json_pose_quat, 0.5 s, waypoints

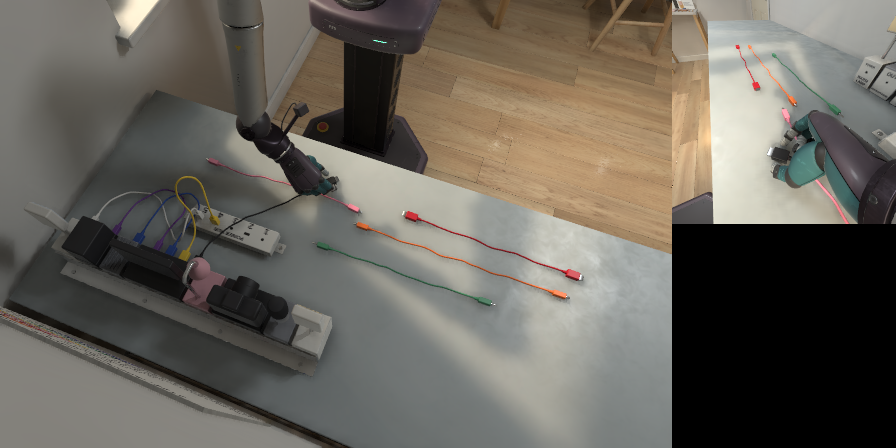R 433 67 798, -41 36 -84, 67 74 0, 18, tips 15 24 124, 15 69 126, 7 44 74, -10 40 66, -21 39 59. Base. Camera 969 316 1797, -39 -17 -90, -37 93 -1
{"arm": {"position": [0.433, 0.067, 0.798], "rotation": [0.267, -0.344, -0.894, -0.101], "gripper": 0.018, "thumb": [0.015, 0.024, 0.124], "index": [0.015, 0.069, 0.126], "middle": [0.007, 0.044, 0.074], "ring": [-0.010, 0.040, 0.066], "little": [-0.021, 0.039, 0.059]}, "base": [0.000, 0.000, 0.000]}

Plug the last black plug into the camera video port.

{"arm": {"position": [0.433, 0.067, 0.793], "rotation": [0.266, -0.345, -0.894, -0.101], "gripper": 0.017, "thumb": [0.015, 0.026, 0.124], "index": [0.015, 0.068, 0.125]}}
